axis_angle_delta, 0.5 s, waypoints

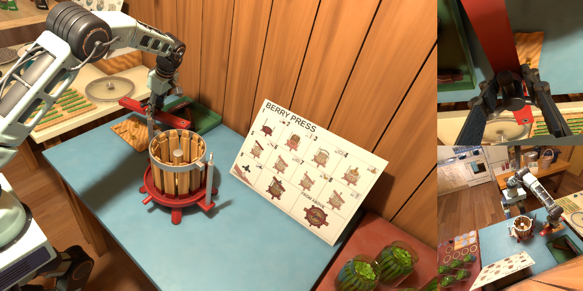R 607 190 151, -9 29 -95, -97 -25 1, 40. Base. Camera 79 -570 787, 58 48 -66, 68 -73 7

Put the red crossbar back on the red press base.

position: -3.3 -10.8 13.0; rotation: 0.10 0.00 -0.99 4.0; gripper: 2.0
base: 0.0 0.0 0.0
